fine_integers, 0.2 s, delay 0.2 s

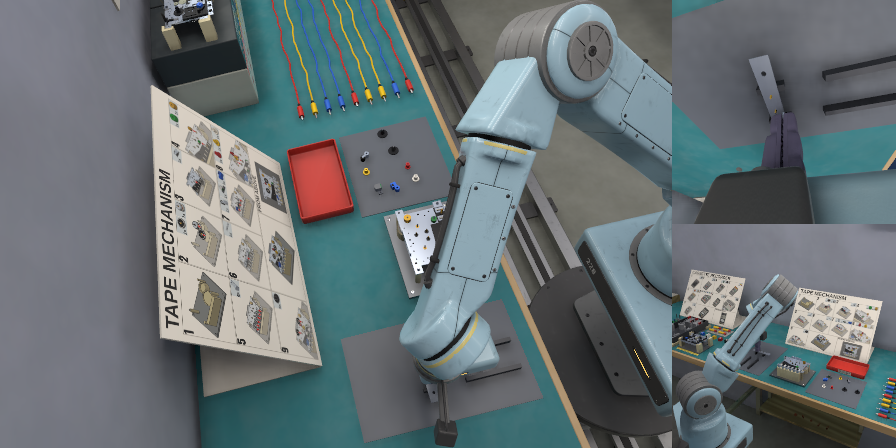R 529 105 35, 0 0 -100, -100 -2 0, 0. Camera 622 276 791, 0 -52 -85, -97 19 -12
52875,10505,3524,22406,-22009,-32,21

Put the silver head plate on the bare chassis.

51031,6609,6853,22406,-22016,-35,0
